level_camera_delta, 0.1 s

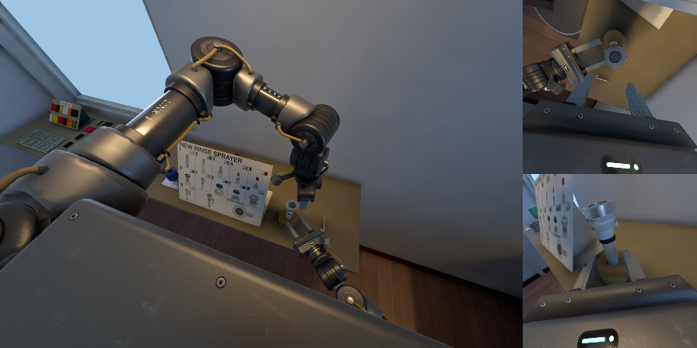R 133 677 251, -43 17 89, 90 0 44, 46. L 138 520 280, 11 99 2, 9 -3 100, 60. Camera 1603, 0 81 58, 100 0 0

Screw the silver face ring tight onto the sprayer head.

R499500500500500500500 L482539508496458509500
